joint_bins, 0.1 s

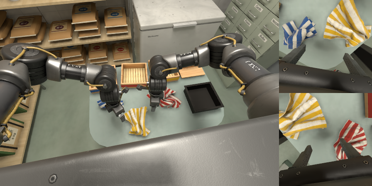R joints 70 21 -106 103 -71 -23 95, 415 -148 123, 0 0 -100, 97 -25 0, 82. L joints 76 6 -115 101 -66 -18 119, 395 60 132, 0 0 -100, -91 -42 0, 110. Torso joints 929. Camera 115 -12 808, 48 -9 -87, -18 -98 0

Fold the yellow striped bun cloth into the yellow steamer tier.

128 126 128 129 127 128 126 190 128 128 128 128 128 128 128 255 128
